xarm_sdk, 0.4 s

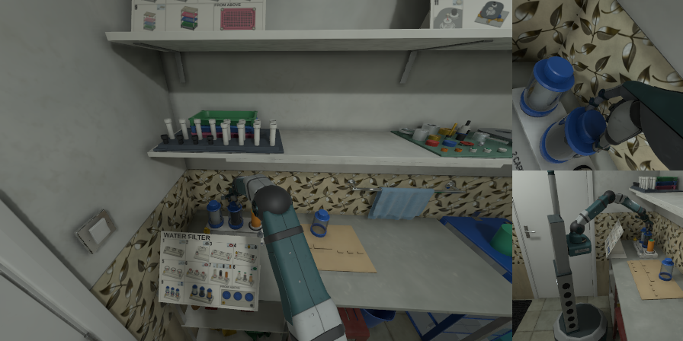R 769 69 199, 0 0 -100, 100 8 0, 17, tips -6 24 124, 35 68 125, 7 45 70. Base. Camera 27 149 847, 83 -23 -50, -27 -96 0
arm.set_servo_cartesian([768.8, 69.1, 199.2, 180.0, 0.1, 94.4])
arm.set_gripper_position(149)
arm.move_thumb(-6.5, 24.4, 124.2)
arm.move_index(34.9, 67.8, 125.4)
arm.move_middle(6.6, 44.6, 69.8)
base.move(0.0, 0.0, 0.0)

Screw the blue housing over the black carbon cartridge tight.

arm.set_servo_cartesian([769.1, 69.1, 199.2, 180.0, 0.2, 94.4])
arm.set_gripper_position(106)
arm.move_thumb(10.4, 27.2, 124.0)
arm.move_index(21.6, 64.4, 123.5)
arm.move_middle(6.6, 44.6, 69.9)
base.move(-0.1, 0.0, 0.0)
